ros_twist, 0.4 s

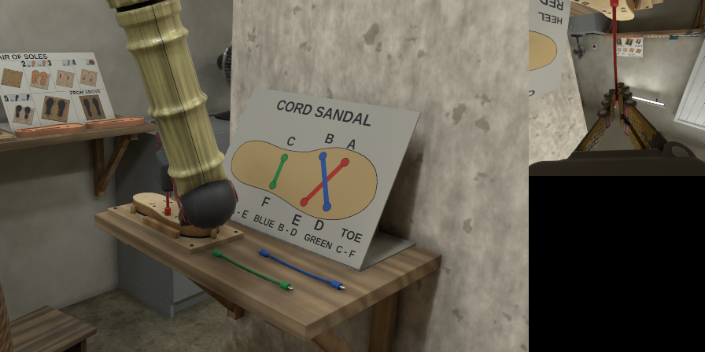R 562 125 190, 40 91 11, -91 40 -5, 4. Camera -31 -711 407, 69 67 -26, 71 -71 4

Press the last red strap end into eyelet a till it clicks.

twist: {linear: {x: 0.030, y: -0.013, z: -0.006}, angular: {x: 0.16, y: 0.43, z: 0.05}}
gripper: {position: 0.000}
